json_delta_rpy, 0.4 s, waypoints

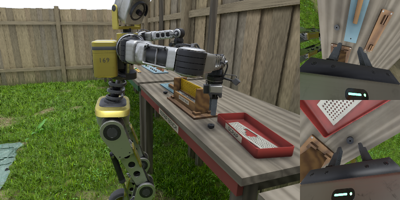R 392 -247 73, 0 0 -100, -26 -97 0, 50. L 374 323 178, 0 -1 -100, 99 16 0, 50. Base. Camera 16 -1108 404, 11 95 -30, 99 -12 0

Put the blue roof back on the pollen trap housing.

{"right": {"position": {"x": 0.0, "y": 0.1, "z": -0.1}, "rotation": {"roll": 0.0, "pitch": -0.1, "yaw": -0.1}}, "left": {"position": {"x": -6.3, "y": 97.3, "z": -41.5}, "rotation": {"roll": 0.3, "pitch": 0.0, "yaw": 0.1}}}
